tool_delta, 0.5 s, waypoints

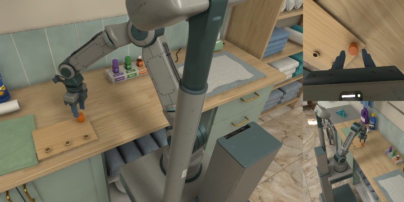R -296 708 760, -2 100 -1, 27 1 96, 45. Base. Camera 778, 3 64 77, 100 -4 0

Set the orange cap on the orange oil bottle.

R499501533500500500500 B500500500
